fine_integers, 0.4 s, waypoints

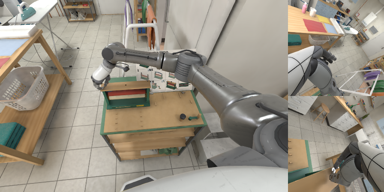R 677 57 208, 27 13 -95, -47 88 -1, 9, tips 16 33 135, 16 69 136, 7 47 80, -11 44 71. L 590 237 644, 61 -69 -39, -58 -72 37, 104, tips 9 10 133, 25 -112 135, 6 -113 135, -11 -113 131. Base. Head -17 52. Camera 128 -22 756, 59 -18 -79, -29 -96 0
67669,5747,20751,-6901,27593,889,879,1562,3298,13457,1622,6882,13592,711,4713,7975,-1076,4378,7120,58973,23738,64424,21347,-4733,11672,10370,877,988,13310,2492,-11247,13484,648,-11253,13532,-1139,-11327,13128,0,0,0,-2992,9021

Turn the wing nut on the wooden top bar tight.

67738,6122,20810,6474,29871,-301,741,1558,3374,13440,1653,6710,13540,705,4728,7943,-1075,4311,7041,59055,23968,64355,21349,-4721,11681,10370,877,987,13310,2493,-11248,13484,648,-11251,13532,-1139,-11327,13128,1,4,-1,-2987,9015
